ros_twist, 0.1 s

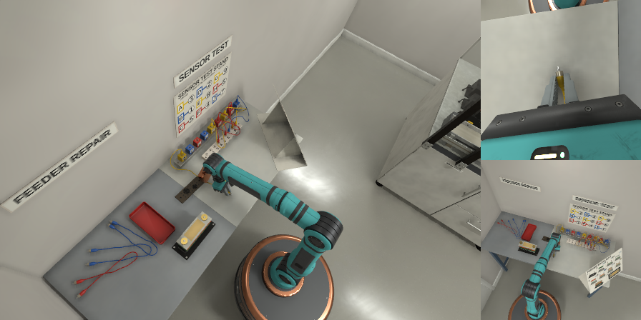R 574 -2 28, -42 -8 -90, -20 98 0, 13. Camera 302 538 1339, 22 -48 -85, -77 -62 15

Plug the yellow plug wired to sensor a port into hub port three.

twist: {linear: {x: 0.096, y: -0.096, z: 0.080}, angular: {x: 0.14, y: -0.78, z: 0.00}}
gripper: {position: 0.000}
